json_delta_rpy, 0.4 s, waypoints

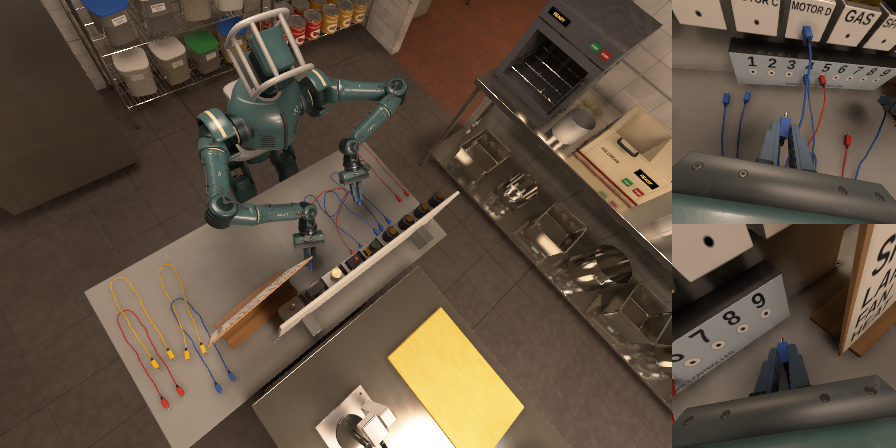R 570 -167 72, 66 -31 -68, -43 -90 -1, 13. L 476 132 142, 72 -17 -68, -23 -97 0, 13. Base. Camera 775 -495 1267, -21 38 -90, 61 77 19

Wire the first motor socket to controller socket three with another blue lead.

{"right": {"position": {"x": -77.3, "y": 27.3, "z": 48.8}, "rotation": {"roll": 0.0, "pitch": 0.3, "yaw": 1.0}, "grip": 0.00}, "left": {"position": {"x": 0.2, "y": 98.0, "z": 14.3}, "rotation": {"roll": 0.3, "pitch": 0.5, "yaw": 7.0}, "grip": 0.00}, "base": {"forward": 0.2, "left": -0.1, "turn_left": 0.0}}
